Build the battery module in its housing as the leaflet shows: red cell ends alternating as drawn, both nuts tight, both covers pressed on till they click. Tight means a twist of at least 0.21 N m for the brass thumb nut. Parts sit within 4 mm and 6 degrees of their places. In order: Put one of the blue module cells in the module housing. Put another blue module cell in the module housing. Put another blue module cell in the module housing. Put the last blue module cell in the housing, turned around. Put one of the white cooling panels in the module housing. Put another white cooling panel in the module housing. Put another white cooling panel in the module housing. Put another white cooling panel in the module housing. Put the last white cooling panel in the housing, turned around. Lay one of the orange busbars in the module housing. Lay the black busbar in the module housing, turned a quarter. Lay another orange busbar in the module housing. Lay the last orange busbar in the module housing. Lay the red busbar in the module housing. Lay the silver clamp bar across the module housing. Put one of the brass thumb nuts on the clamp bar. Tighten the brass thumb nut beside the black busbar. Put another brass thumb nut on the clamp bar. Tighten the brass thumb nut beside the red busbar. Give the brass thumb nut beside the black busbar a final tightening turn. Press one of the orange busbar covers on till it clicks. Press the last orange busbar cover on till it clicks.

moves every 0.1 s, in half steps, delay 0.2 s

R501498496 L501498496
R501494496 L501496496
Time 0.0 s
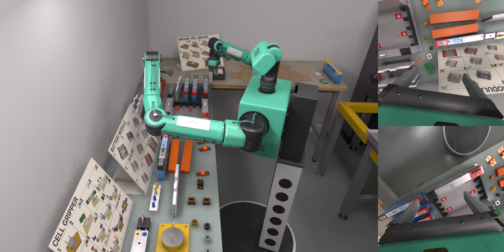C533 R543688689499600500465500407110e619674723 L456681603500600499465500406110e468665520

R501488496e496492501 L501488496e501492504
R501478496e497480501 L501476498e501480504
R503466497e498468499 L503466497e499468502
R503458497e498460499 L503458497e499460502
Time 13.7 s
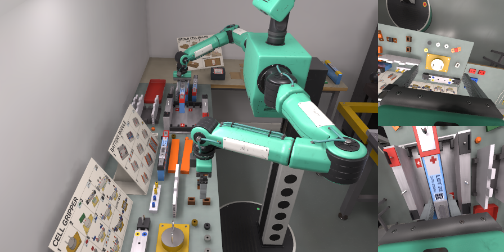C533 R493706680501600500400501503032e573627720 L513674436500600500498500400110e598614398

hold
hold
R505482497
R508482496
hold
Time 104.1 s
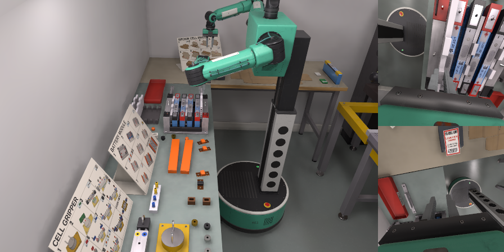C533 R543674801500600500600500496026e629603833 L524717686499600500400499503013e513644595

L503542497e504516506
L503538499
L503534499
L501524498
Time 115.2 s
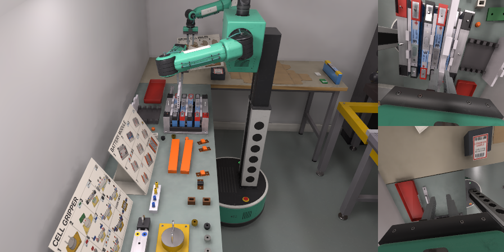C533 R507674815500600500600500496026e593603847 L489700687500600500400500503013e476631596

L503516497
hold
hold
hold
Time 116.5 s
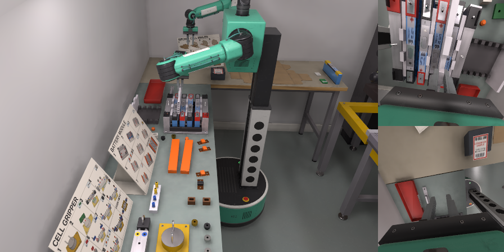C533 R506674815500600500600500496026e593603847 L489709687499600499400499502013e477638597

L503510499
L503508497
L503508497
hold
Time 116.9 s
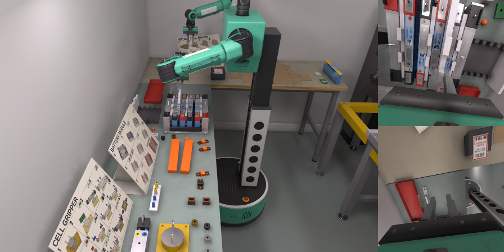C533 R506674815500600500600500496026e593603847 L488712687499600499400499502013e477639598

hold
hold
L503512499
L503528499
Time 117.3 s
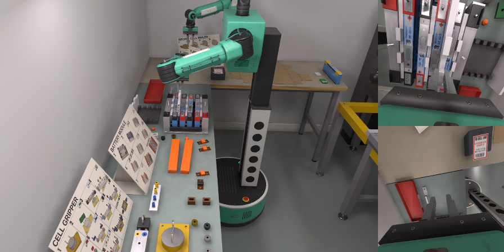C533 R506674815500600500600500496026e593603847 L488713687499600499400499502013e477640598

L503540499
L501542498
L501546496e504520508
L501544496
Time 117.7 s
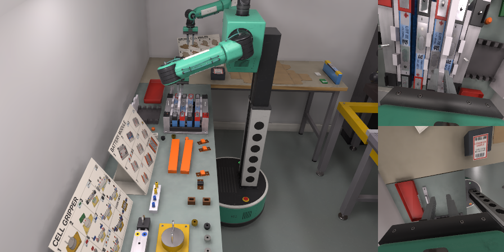C533 R506674815500600500600500496026e593603847 L488721688499600499400499503013e478644598

L503540499
L503532499
L501524498
L503516497
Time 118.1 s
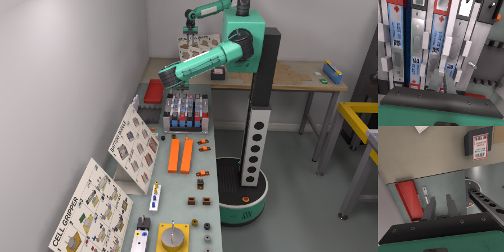C533 R506674815500600500600500496026e593603847 L488730687499600499400499503013e480649599

L503512497
L501510498
hold
hold
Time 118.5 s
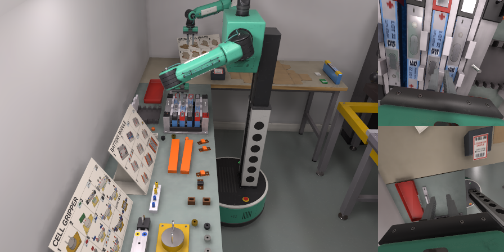C533 R506674815500600500600500496026e593603847 L488733687499600499400499503013e480651600

hold
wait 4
L503498499500500500514
L503500499500500500513
hold
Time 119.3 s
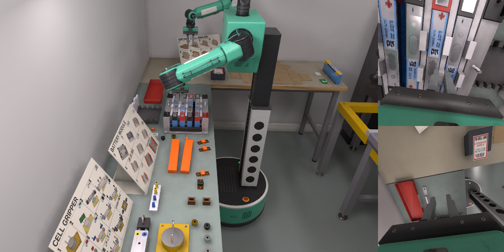C533 R506674815500600500600500496026e593603847 L488733687499600499400499503016e480651600

hold
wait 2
L501486496
L501458496
L491430497499494502503
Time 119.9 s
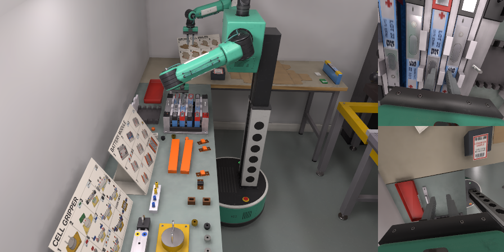C533 R506674815500600500600500496026e593603847 L488733687499600499400499503026e480651600

L464412494501478504500
L432416490501458509500
L405440488503444511500e496466482
L389464486506434513506e498478487
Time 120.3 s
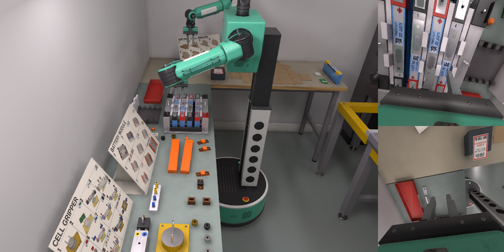C533 R507674815500600500600500496026e593603847 L485721687497600499400497496029e479644597

L382482486508432513500
L380490486508432513503
L383494485510432514500
L385498485512432515504e500508506
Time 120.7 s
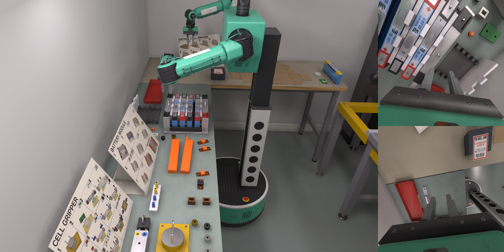C533 R506674815500600500600500496026e593603847 L459711684488599499416489447038e478640594

L385500485515432513500e498506512
L382502486516432514503
L386508488516436514500
L399516488516442514500
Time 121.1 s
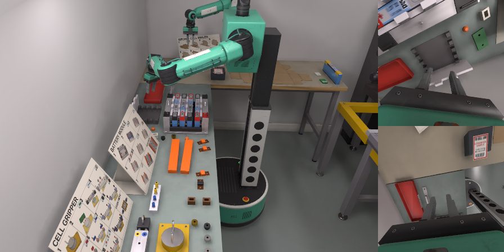C533 R506674815500600500600500496026e593603847 L437711681480598500448489415042e478641595

L413524488515452511500
L439528493511466510500
L466528495506480506500
L488522498503492503503e499508515
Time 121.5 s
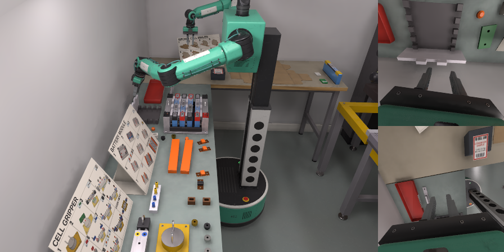C533 R506674815500600500600500496026e593603847 L414715678472596500492498400045e479647601

hold
hold
hold
hold
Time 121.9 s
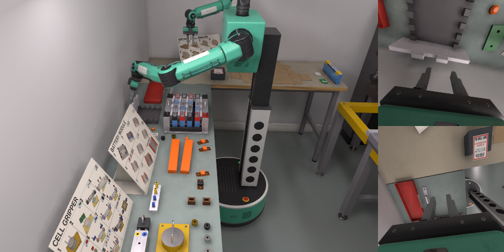C533 R506674815500600500600500496026e593603847 L410719678470595500498499400048e479648602

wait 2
L503518497501500503500
L503536497
L503546497
L501542498501502503500
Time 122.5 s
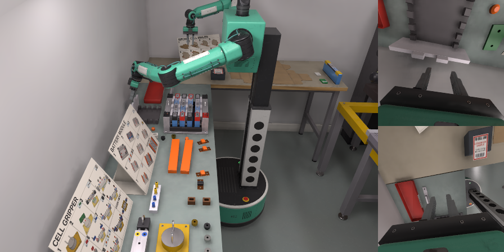C533 R506674815500600500600500496026e593603847 L411722678469595501498500400048e479650602

L503538499
L503530499
L503524499
L503516497
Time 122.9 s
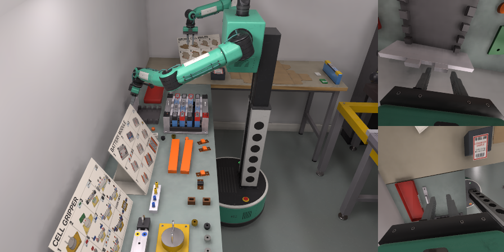C533 R506674815500600500600500496026e593603847 L410731678468595501497500400048e481655604

L503506499
hold
hold
L501498496500500500460
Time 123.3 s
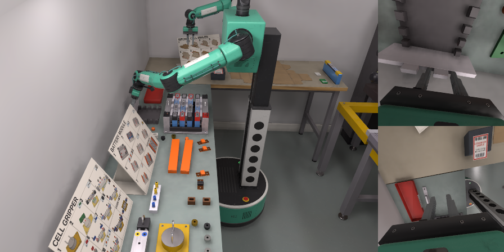C533 R506674815500600500600500496026e593603847 L411734678468595501497500400048e481656605

L501498496500500500460
L503498497500500500460
L503498499
hold
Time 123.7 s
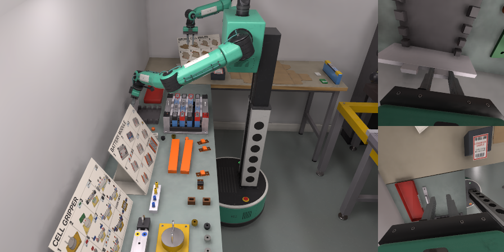C533 R506674815500600500600500496026e593603847 L411734678468595501497500400035e481656605

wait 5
L503468499e492480499
L503434499e487464489
L501398498e485452482
L505380497e485450480
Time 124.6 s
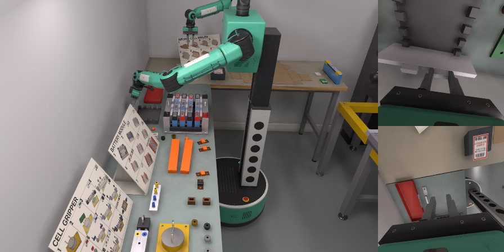C533 R506674815500600500600500496026e593603847 L410730678468595501497500400035e480652603

L507368498498504499500e485440480
L517372499496510499500e487440483
L535382501491526495500e489438484
L554394503486544491500e490438484
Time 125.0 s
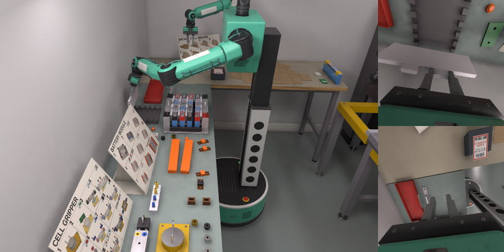C533 R507674815500600500600500496026e593603847 L411706678468595501495499400035e477640598

L568426504485556489500e494452487
L575456504483562488500
L579480503484566486500
L578492505485568487500
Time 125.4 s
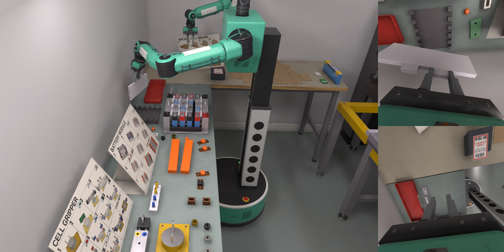C533 R506674815500600500600500496026e593603847 L423687679475597501462491408035e476630594

L577498504488566485500
L578500505490566486500
L577498504492566487500e500494500
L577498504492566487500e499488497
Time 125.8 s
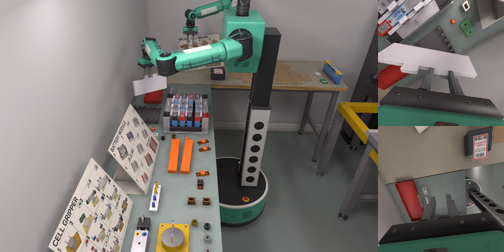C533 R506674815500600500600500496026e593603847 L439686681485599501422488438035e477628592

L578498505494566487500
L578500505496566486500
L578496505496566486500
L577498504498566487500
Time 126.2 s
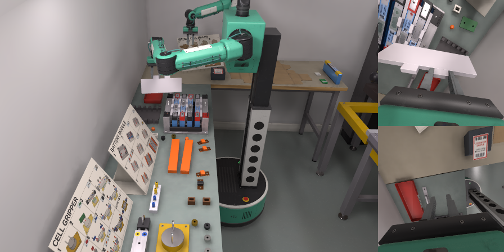C533 R506674815500600500600500496026e593603847 L455686683494600500402494482035e477627592

L578498505501568485500
L578498505503566484500
L578498505504566487500e499506508
L577498504504566487500e497502508
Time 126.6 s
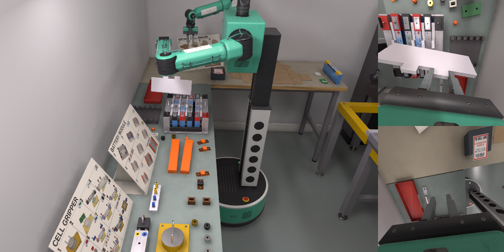C533 R506674815500600500600500496026e593603847 L471686685505600500405505532035e477628592

L577496504507564485500
L577498504509564486500
L577496504511566485500
L577498504511566485500
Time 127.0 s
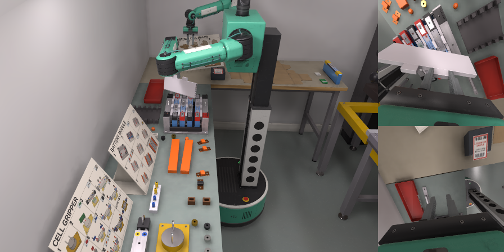C533 R506674815500600500600500496026e593603847 L487686686515599500432510572035e476630594

L577504504513564485500
L575514504515562486500
L568536504515556488500e504536514
L554556501512544489500e506540513
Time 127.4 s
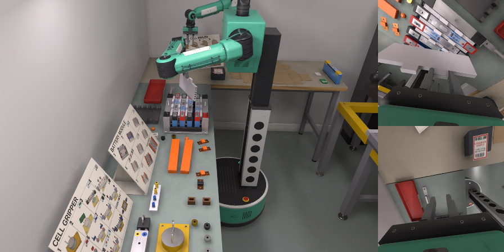C533 R506674815500600500600500496026e593603847 L502687688525597500475507597035e477635597

L534564501506526494500
L513562500
L503550497
L501534496500500500500
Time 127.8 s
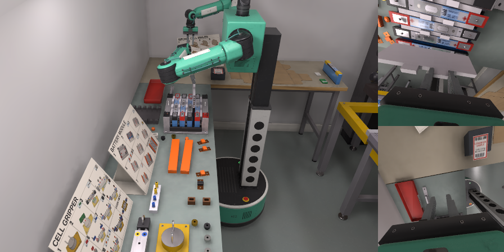C533 R507674815500600500600500496026e593603847 L512697689531595499502500600035e478642598

L501516496
hold
hold
hold
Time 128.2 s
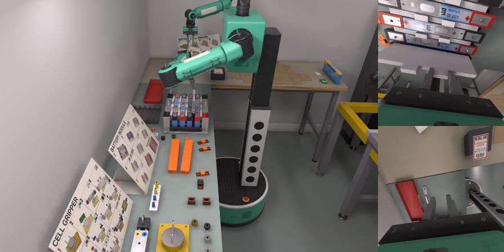C533 R506674815500600500600500496026e593603847 L512706689531595499502500600035e479647598

L503500499
L503504497
L501508496
L502508494
L504508495
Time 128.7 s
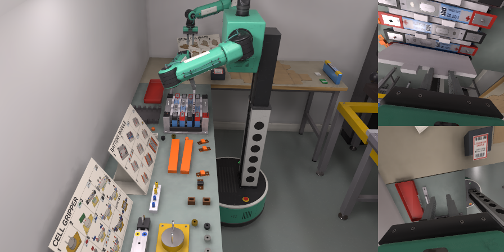C533 R506674815500600500600500496026e593603847 L512707689531595499502500600035e479647598

L503510497
L503510499
L503508499
L501508498
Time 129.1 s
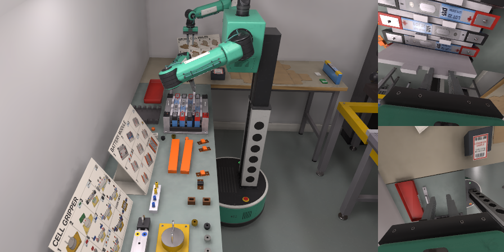C533 R506674815500600500600500496026e593603847 L512709688531595499502500600035e480648598

L501510498
L499508497
L501502498499498502500
hold
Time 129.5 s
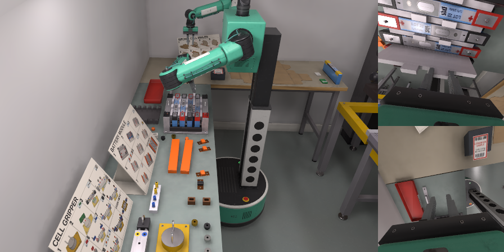C533 R507674815500600500600500496026e593603847 L512712689531595499503500600035e480650598

hold
hold
L501512498
L501528498
L501540496
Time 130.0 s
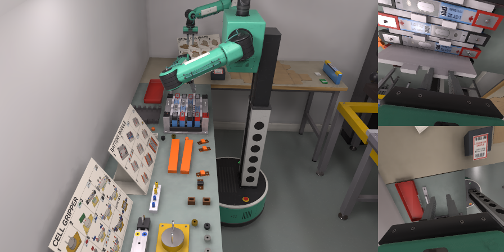C533 R506674815500600500600500496026e593603847 L512712689531595499502500600035e481650598

L501544496
L501544498
L501544498
L501540498
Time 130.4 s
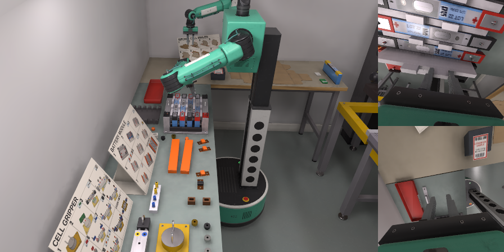C533 R506674815500600500600500496026e593603847 L512721688531595499502500600035e482655598

L501534498
L501526498
L500518500
L500512500
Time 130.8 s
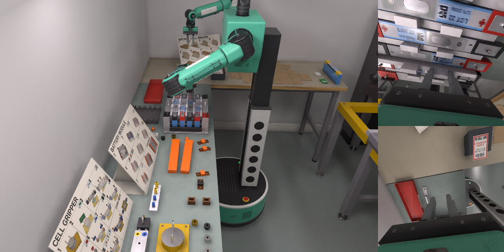C533 R506674815500600500600500496026e592603847 L512729688531595499502500600035e484659599

L501510498
L501506498
hold
hold
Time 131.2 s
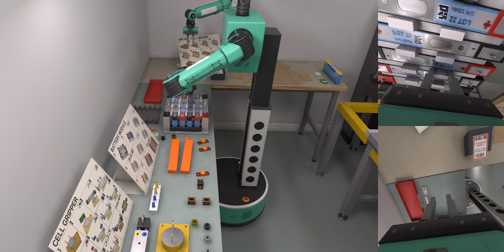C533 R506674815500600500600500496026e593603847 L512733688531595498502501600035e485660599

L501498498502500501515
L501498498502500501508
hold
hold
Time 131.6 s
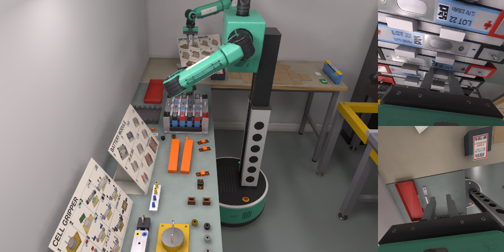C533 R506674815500600500600500496026e592603847 L512733688531595498502501600041e485660599

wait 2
L503498499
hold
L503494499
L503472497
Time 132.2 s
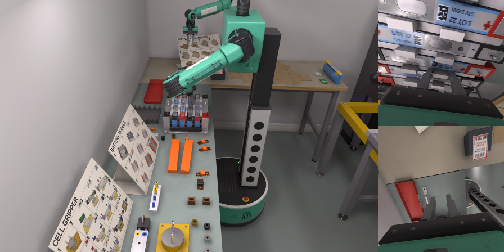C533 R506674815500600500600500496026e593603847 L512733688531595499502500600043e485660599

L499446496499498502500
L487426483498492512500e482450484
L475418468497486522500
L464438456499480529500
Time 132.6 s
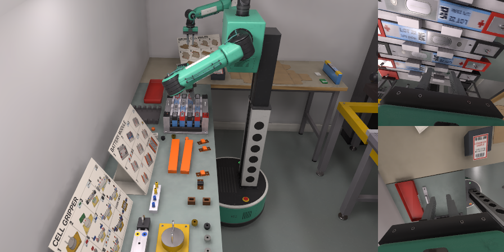C533 R506674815500600500600500496026e593603847 L511723687528596499500501600043e483655597

L459470451498478531500
L466490457498482527500
L474496470499488521500
L483498482499492515500
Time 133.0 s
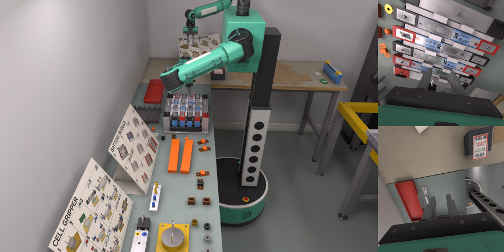C533 R507674815500600500600500496026e592603847 L503714679509600500487501599043e482647590

L491500489499494508500
hold
L501500496
hold
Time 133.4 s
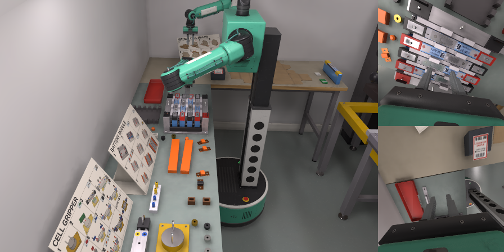C533 R506674815500600500600500496026e593603847 L500714676500600500481500598043e483645586

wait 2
B496505500
B489515500
B481526500
B474535500
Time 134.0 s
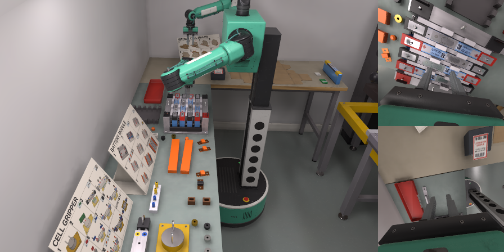C533 R507675814500600499600500496026e594603844 L501715674500600499481501598043e485645583

B468543500
B464549500
B463551500
B462552500
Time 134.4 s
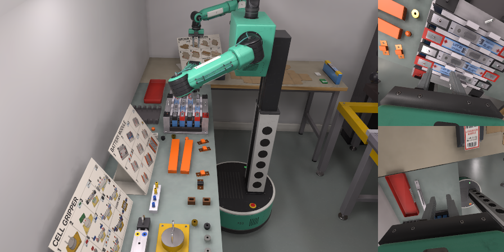C533 R521673794500600500600500496026e607602826 L514714655500600500481500598043e497645565

B463550500
B467545500
B471539500
B477530500
